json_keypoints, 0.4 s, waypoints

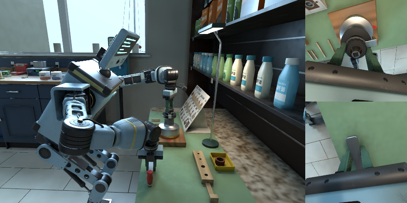R 448 -325 18, 1 13 -99, 100 -1 1, 22. L 547 -2 212, 0 0 -100, -45 -89 0, 49. Base. Camera 480 -1055 559, -3 96 -28, 100 4 1
{"right": {"points": [447.2, -340.9, 136.5, 427.5, -324.5, 17.4, 469.2, -325.0, 17.8]}, "left": {"points": [547.3, -2.4, 332.3, 531.3, -33.1, 212.4, 562.0, 28.4, 212.2]}, "base": [0.0, 0.0, 0.000]}

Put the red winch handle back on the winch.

{"right": {"points": [447.6, -340.5, 136.2, 438.7, -324.4, 17.2, 458.7, -324.6, 17.4]}, "left": {"points": [547.2, 0.1, 330.2, 524.3, -19.7, 210.4, 570.2, 17.8, 210.1]}}
